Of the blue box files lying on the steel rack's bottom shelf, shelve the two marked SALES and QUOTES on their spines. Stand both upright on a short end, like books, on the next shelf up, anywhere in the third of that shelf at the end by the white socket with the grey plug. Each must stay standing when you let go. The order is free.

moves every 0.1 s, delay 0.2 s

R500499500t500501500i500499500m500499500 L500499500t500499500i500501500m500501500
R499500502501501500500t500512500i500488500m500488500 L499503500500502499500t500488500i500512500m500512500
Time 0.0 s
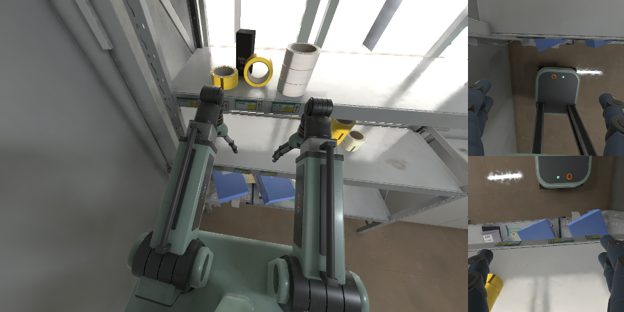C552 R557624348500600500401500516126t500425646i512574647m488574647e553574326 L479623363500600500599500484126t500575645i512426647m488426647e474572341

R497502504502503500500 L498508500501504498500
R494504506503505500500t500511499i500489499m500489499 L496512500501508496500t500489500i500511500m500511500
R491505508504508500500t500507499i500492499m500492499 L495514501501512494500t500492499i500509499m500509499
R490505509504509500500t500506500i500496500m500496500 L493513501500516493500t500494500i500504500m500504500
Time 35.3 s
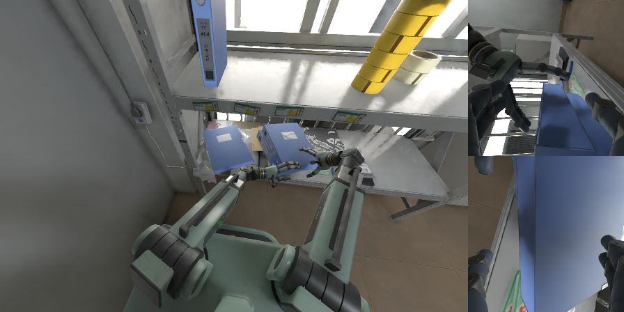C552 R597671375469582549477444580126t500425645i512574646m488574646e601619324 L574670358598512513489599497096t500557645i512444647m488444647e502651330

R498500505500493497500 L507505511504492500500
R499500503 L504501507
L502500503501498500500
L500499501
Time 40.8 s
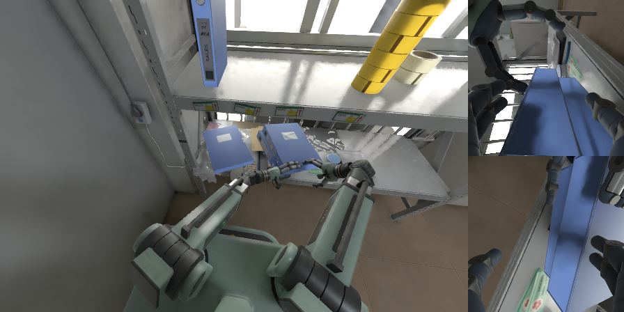C552 R600672359466583545467445577108t500438646i512563647m488563647e604620313 L578675363596511526488599503096t500557645i512444647m488444647e507656329

R501475516497516514500t500499500i500488500m500489500
R501476520498516515500t500500499i500498499m500498499
R500477525498516515500t500497498i500501499m500500499
R500477529499517515500t500499499m500499499
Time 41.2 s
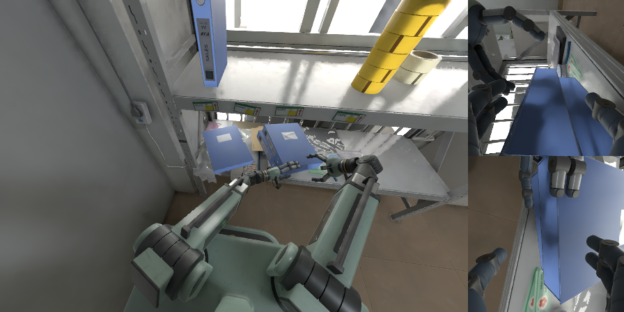C552 R600664362462579548491445583095t500443648i512555648m488556648e607615314 L578675363596511526488599503096t500557645i512444647m488444647e507656329

R498479533499517514500t500502499
R497482535499517514500t500512501i500490501m500491501
R496486539499516514500t500503500i500499500m500499500
R495490541499517515500t500499500m500501500
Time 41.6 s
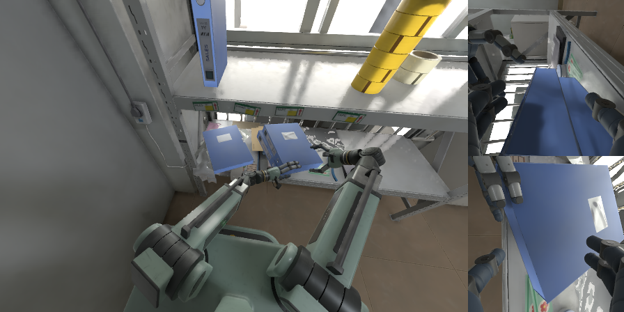C552 R600656372459573555518448583098t500441646i512557647m488556647e609611320 L578675363596511526488599503096t500557645i512444647m488444647e507656329

R494495544499517514500i500504499
R492498546499517514500
R490500549499517513500
R489502551499518513500
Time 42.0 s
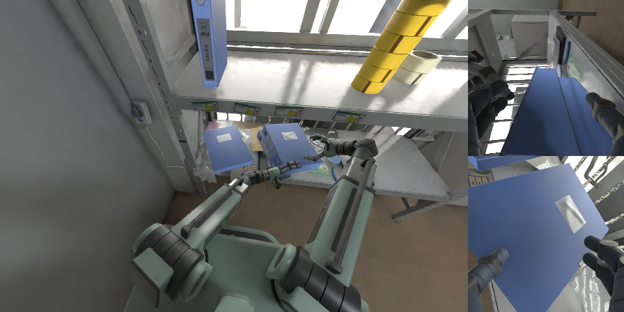C552 R598652387458567562543455578094t500444646i512555647m488555647e609611329 L578675363596511526488599503096t500557645i512444647m488444647e507656329

R487502552498518513500
R486502553498518513500
R485501554497518513500
R485500554497518513500
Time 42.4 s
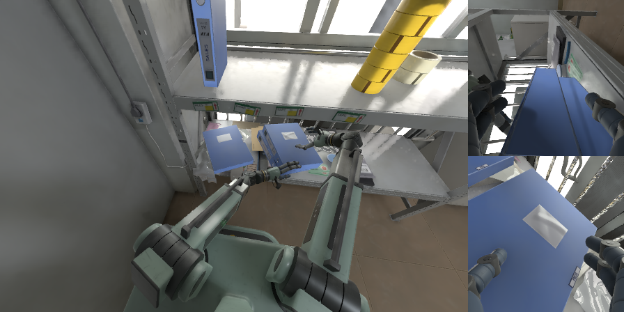C552 R595653405462562569565465568096t500443646i512556647m488555647e605614341 L578675363596511526488599503096t500557645i512444647m488444647e507656329

R485501554496517513500
R485501553496517513500
R485503551495516513500
R486503546495515511500
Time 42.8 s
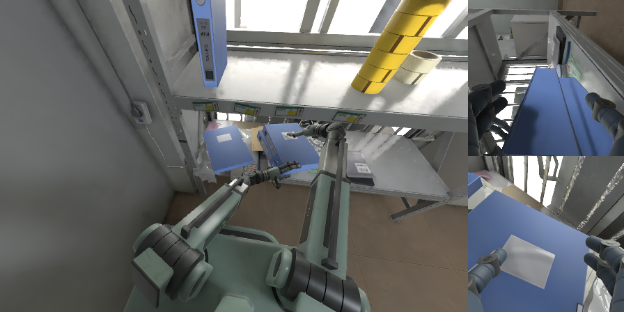C552 R589653424467559573583480553096t500443646i512556647m488555647e599616356 L578675363596511526488599503096t500557645i512444647m488444647e507656329

R489504539495513509500
R491504532495511508500
R493503524496509506500
R495502517497506504500
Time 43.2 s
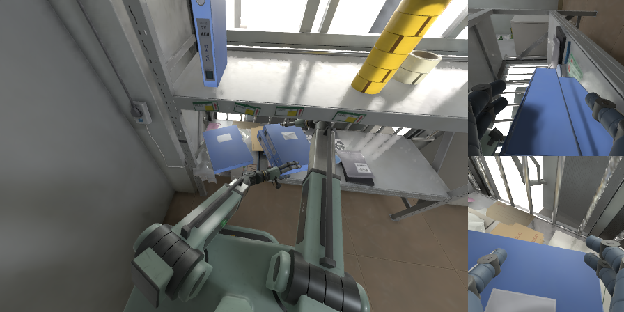C552 R585654439472560575592494539096t500443646i512556647m488555647e593617371 L578675363596511526488599503096t500557645i512444647m488444647e507656329

R497501509
hold
hold
hold
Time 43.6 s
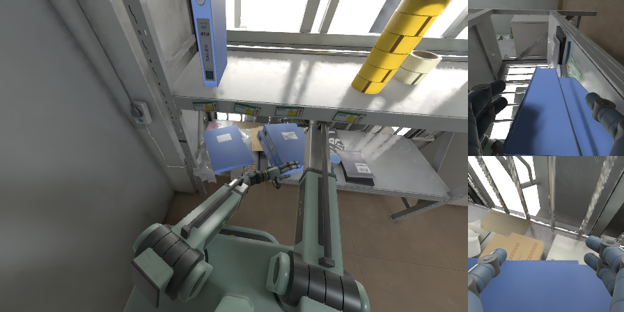C552 R583656448475562575595503530096t500443646i512556647m488555647e590617378 L578675363596511526488599503096t500557645i512444647m488444647e507656329

R498502507
R496505515
R494509521
R494512521500500501500
R494514517
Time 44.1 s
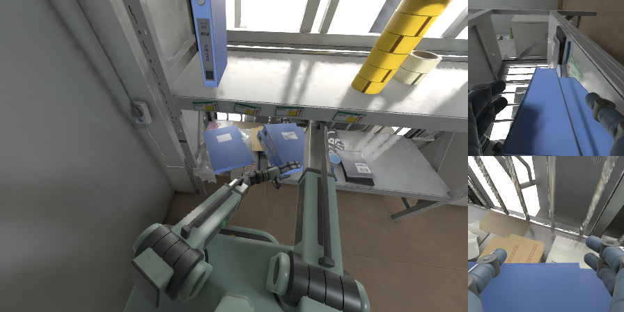C552 R582657450475562575595503530096t500443646i512556647m488555647e590618380 L578675363596511526488599503096t500557645i512444647m488444647e507656329

R495516512
R497515504
R500513496
R502508489
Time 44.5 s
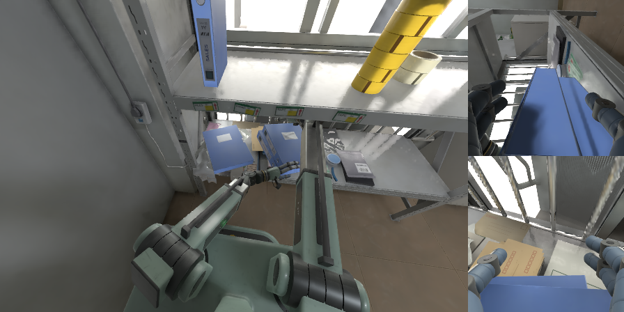C552 R580662456474562575595504530096t500443646i512556647m488555647e588622387 L578675363596511526488599503096t500557645i512444647m488444647e507656329

R503504484
R504502479
R505502475
R505501473
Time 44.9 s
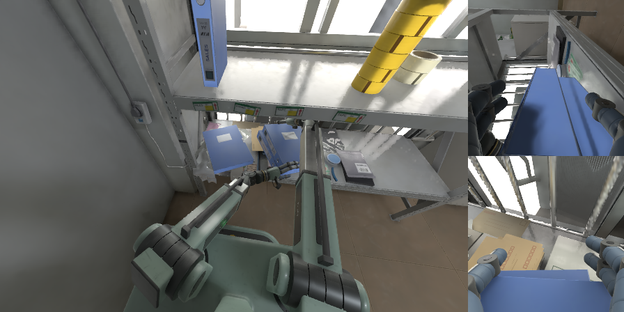C552 R580665454475561575595503530096t500443646i512556647m488555647e589625384 L578675363596511526488599503096t500557645i512444647m488444647e507656329

R505501473
R506501473499500500500
R506501474
R505500478
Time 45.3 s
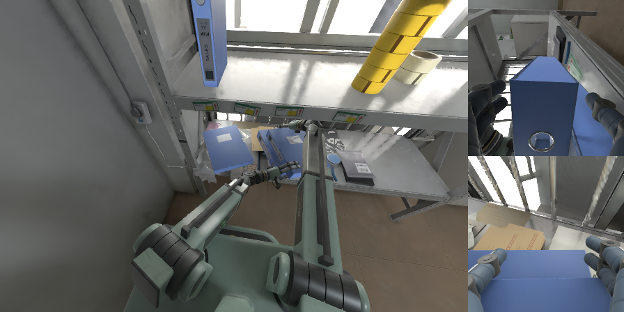C552 R582666445475561575595503530096t500443646i512556647m488555647e590626375 L578675363596511526488599503096t500557645i512444647m488444647e507656329

R504499483
R503493489
R503486495
R502481499
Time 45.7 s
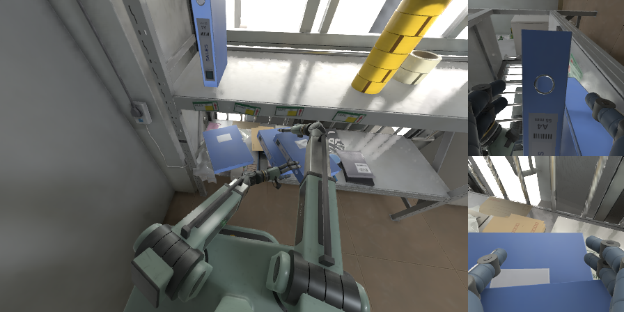C552 R584667437475562574595504530096t500443646i512556647m488555647e591626368 L578675363596511526488599503096t500557645i512444647m488444647e507656329

R502481500
R501486500
hold
hold
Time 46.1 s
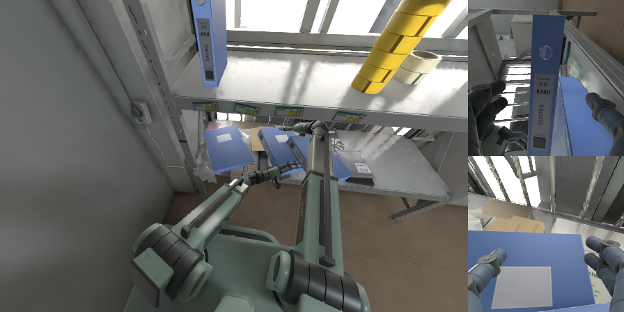C552 R585661435475562574595504529096t500443646i512556647m488555647e592622367 L578675363596511526488599503096t500557645i512444647m488444647e507656329

hold
hold
hold
hold
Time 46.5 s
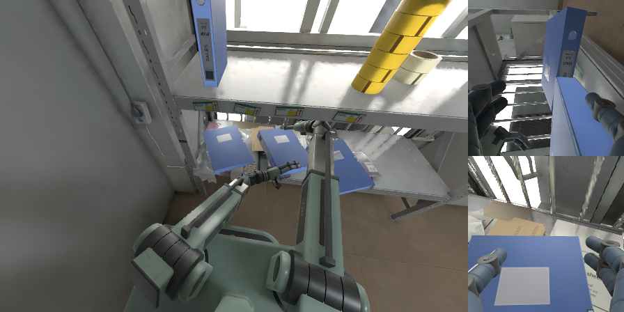C552 R585660435475562574595504530096t500443646i512556647m488555647e592620367 L578675363596511526488599503096t500557645i512444647m488444647e507656329

hold
R500499500
hold
R503498497 L502499498
R509497490500502500500 L507498495500501500500
R518495481500505499500 L513498493500502499500
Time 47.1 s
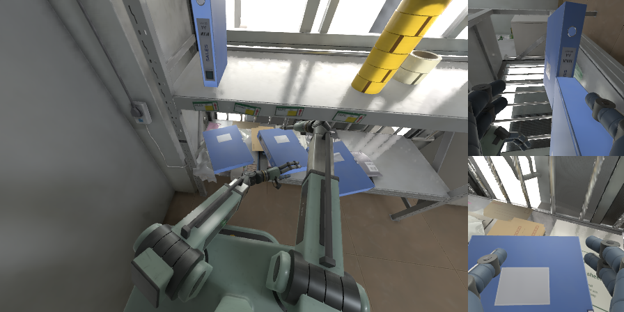C552 R585660435475562574595504530096t500443646i512556647m488555647e592620367 L578675363596511526488599503096t500557645i512444647m488444647e507656329

R526493470500508498500 L516497492500503499500
R534491462500510498500 L516497492500503499500
R538490457500511498500 L516497492500503499500
R541489455500512497500 L516497493500503499500
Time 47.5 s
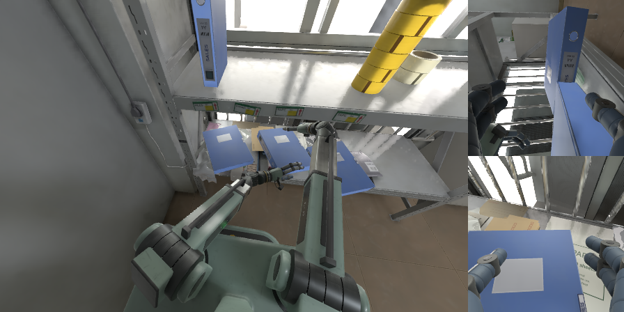C552 R591659430479562575597503525096t500443646i512556647m488555647e594619361 L581674361596511524488599503096t500557645i512444647m488444647e510656328

R541489455500513497500 L516497494
R541489454500513497500 L516497494501503499500
R541489454500512497500 L515497495
R541489454500512497500 L515497496501503499500
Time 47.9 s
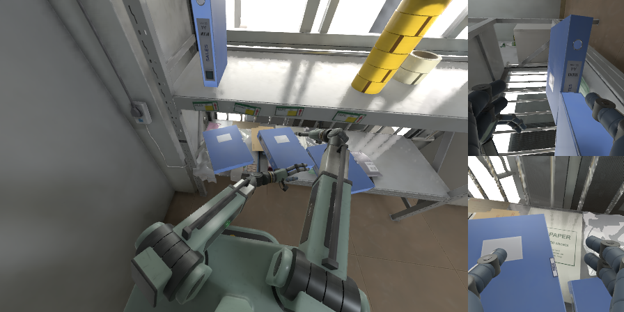C552 R605655414492562578599500511096t500443646i512556647m488555647e599616345 L587674359597510521489599504096t500557645i512444647m488444647e514656328

R540488454500512497500 L515496497500503499500
R540488454500512497500 L515496497500503499500
R540488454500512497500 L515497497501503499500
R540488454499513498500 L515497497
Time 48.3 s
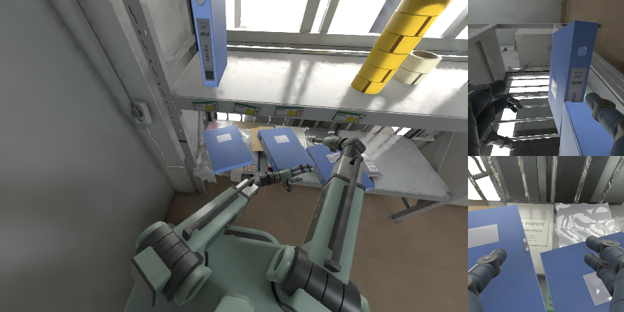C552 R620651398505562578600497496096t500443646i512556647m488555647e603613330 L593673357598508518491599505096t500557645i512444647m488444647e519657329

R540488454499513498500 L515497497501503499500
R540487454500512497500 L515497497
R540488454500512497500 L514498497500503499500
R539488454500512497500 L514498498501503499500
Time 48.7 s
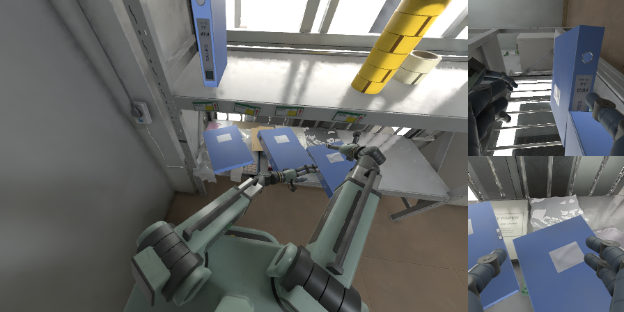C552 R633648384517562576598494483096t500443646i512556647m488555647e607610317 L597672356599508515491599506096t500557645i512444647m488444647e523657330

R539487454500513497500 L514498498
R539487453499513497500 L515498497501502499500
R539487453499512497500 L515498497500502499500
R538487453500512497500 L514499498500503498500
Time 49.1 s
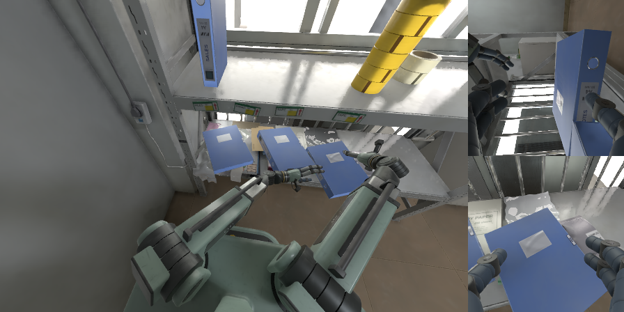C552 R650643366532561573594491467096t500443646i512556647m488555647e612607305 L603671355599506511493599507096t500557645i512444647m488444647e527657332

R538487453500512497500 L514499498
R537487453500513497500 L513500498501502498500
R537487452500513497500 L513501497501502498500
R537487452500513497500 L512503497501502498500
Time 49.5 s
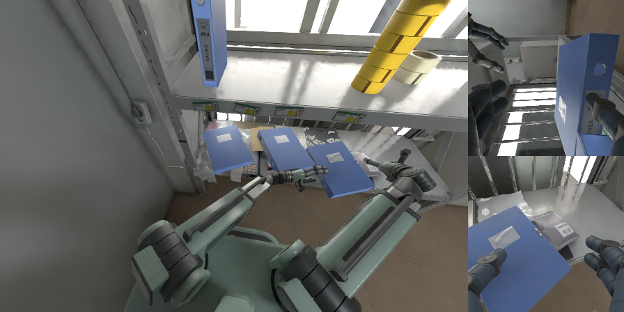C552 R664639349544560567588488454096t500443646i512556647m488555647e617605294 L609671354600505509495600508096t500557645i512444647m488444647e532658333

R537487452500512497500 L512503497501502498500
R536487453500512497500 L511504498500502498500
R533488455500512497500 L511504498500502498500
R529489459500511497500 L510505497500501498500
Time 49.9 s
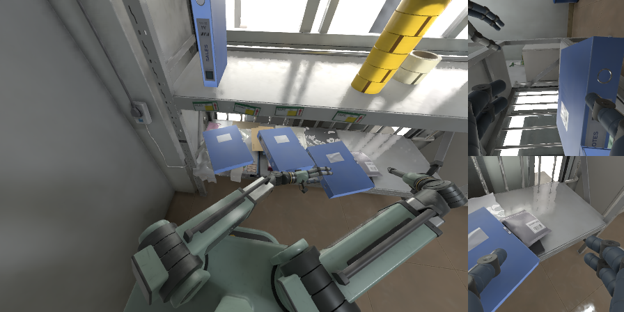C552 R678635332555558560579485441096t500443646i512556647m488555647e622602285 L613672353600502506497600509096t500557645i512444647m488444647e536660333

R525490465500509497500 L509505497500501497500
R520492472500507498500 L509506497500501497500
R515493479500506498500 L508506498501501497500
R509495486 L508506498501501497500
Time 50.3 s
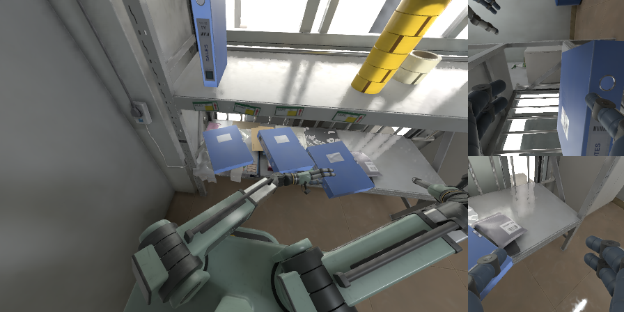C552 R689631317564556552570483431096t500443646i512556647m488555647e627600277 L617674352600499505500600509096t500557645i512444647m488444647e540663334

R504497493 L506505499
L505504499500501498500
R500499500
hold
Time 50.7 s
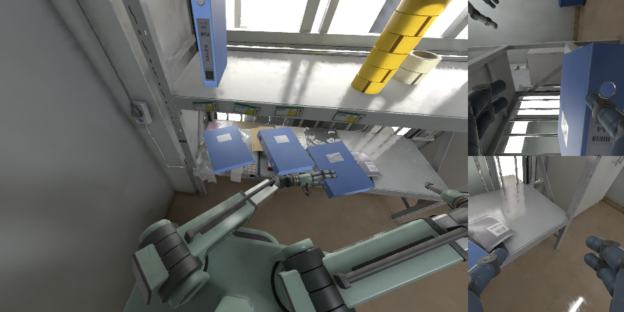C552 R694629311568555549566482428096t500443646i512556647m488555647e629599274 L620676352600496503504599510096t500557645i512444647m488444647e543667334

hold
hold
R499501500 L499501500
R499507500e500508500 L499507500e500508499
R500515500e500516500 L499516500e500516500
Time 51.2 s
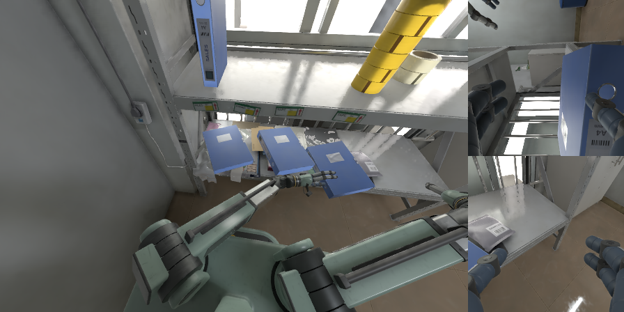C552 R694630311568555548566482427096t500443646i512556647m488555647e629600274 L621677351600495503505599510096t500557645i512444647m488444647e543669335

R500524501e500524500 L500524500e500525500
R500528501e500528500 L500529501e501529501
R499527501e500527500 L500527500e501528500
R499525500e499526500 L499525500e500526500
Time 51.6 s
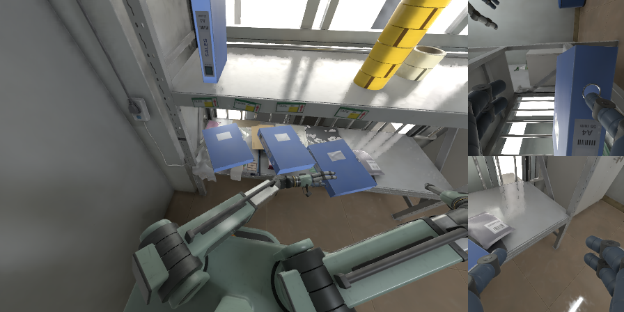C552 R695632310568555548566482427096t500443646i512556647m488555647e629600273 L621679351600495503505599510096t500557645i512444647m488444647e544669334

R499524500e500526500 L499524500e500525499
R499525500e499526500 L500525501e500526500
R500521500e500522500 L500521501e501522500
R500517500e500519500 L500517500e500519499
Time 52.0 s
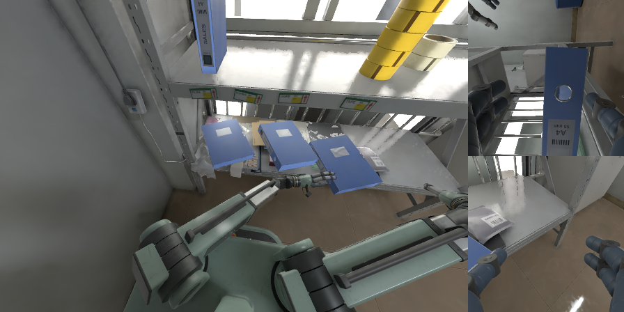C552 R693633308568555548566482427096t500443646i512556647m488555647e628601272 L621680349600495502505599510096t500557645i512444647m488444647e543671333

R500510500e500513500 L499511500e500513498
R499504500
hold
hold
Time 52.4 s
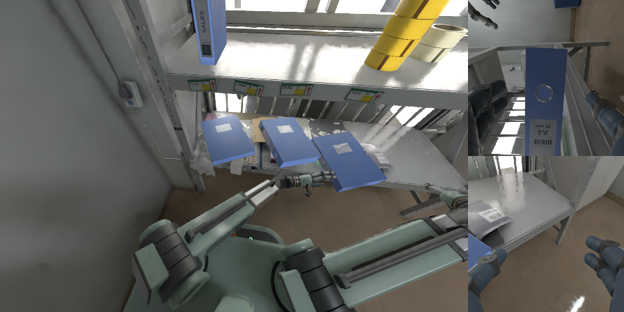C551 R692631309569555548565482427096t500443646i512556647m488555647e626600273 L619678351600495501505599510096t500557645i512444647m488444647e542670335

hold
L509498500t500493500i500504500m500505500
L519497501499500500500
L531496501i500505500
L538496501499500501500t500498500i500505500m500505500
